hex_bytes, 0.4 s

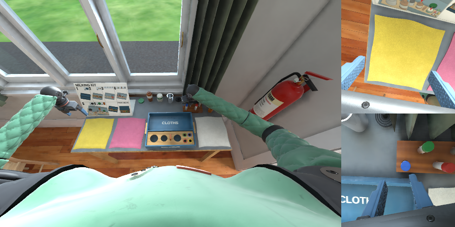R 133 751 571, -7 97 24, 96 1 27, 39. L -661 688 432, 0 100 0, 100 0 0, 110. Base. Head 0 57. Camera 901, 0 84 54, 100 0 0

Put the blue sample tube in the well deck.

88E8A899F74A81DA97A5F800800800800800800000800800800800800
